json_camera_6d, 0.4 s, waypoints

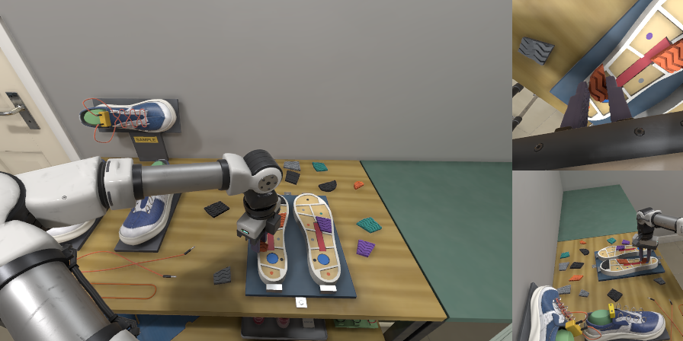R 7 176 563, -1 78 62, 53 -52 66, 23. Base. Camera 1368, 0 -78 -62
{"arm": {"position": [0.007, 0.176, 0.563], "rotation": [-0.845, -0.337, 0.415, 0.535, -0.523, 0.663], "gripper": 0.023}, "base": [0.000, 0.000, 0.000]}

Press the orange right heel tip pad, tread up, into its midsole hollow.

{"arm": {"position": [0.032, 0.219, 0.530], "rotation": [-0.961, -0.174, 0.216, 0.277, -0.591, 0.757], "gripper": 0.014}, "base": [0.000, 0.000, 0.000]}
